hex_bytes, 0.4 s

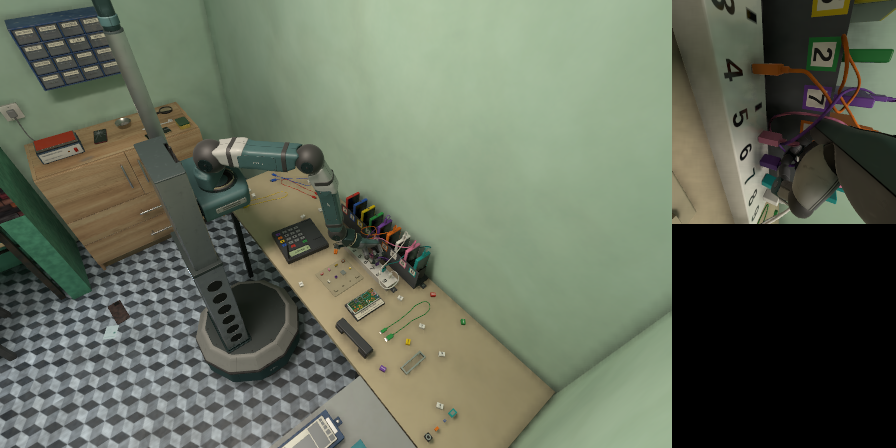R 201 1190 902, 48 64 -60, 77 1 64, 0, tips 18 41 104, 20 51 105, 7 44 66. Base. Camera 1249, 1 73 69, 100 -1 0

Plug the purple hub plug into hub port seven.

7D98007E6800800800D457F678B8137F188E8157F4807842800800800
